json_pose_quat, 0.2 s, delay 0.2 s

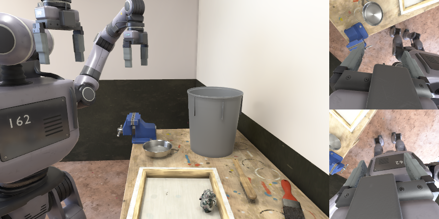R 278 27 460, 0 0 -100, 0 -100 0, 94. L 247 375 423, 0 0 -100, 3 -100 0, 94. Camera 842 -364 494, -51 82 -27, 85 53 0
{"right": {"position": [0.278, 0.027, 0.460], "rotation": [0.000, -1.000, 0.000, 0.000], "gripper": 0.094}, "left": {"position": [0.247, 0.375, 0.423], "rotation": [0.000, -1.000, -0.017, 0.000], "gripper": 0.094}}

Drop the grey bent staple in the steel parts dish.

{"left": {"position": [0.230, 0.422, 0.335], "rotation": [0.000, -0.998, -0.058, 0.000]}}
